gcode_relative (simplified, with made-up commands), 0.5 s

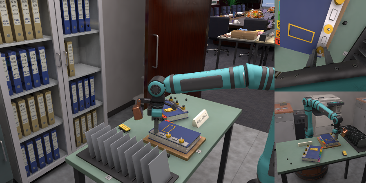R 494 301 79, -1 0 -100, -72 70 0, 23. Base. Camera -248 1011 695, 72 -58 -38, -62 -78 0

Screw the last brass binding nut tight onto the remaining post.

G91 G1 X0.6 Y-0.7 Z-0.1 A-0.2 B0.0 C-59.8 S0.0
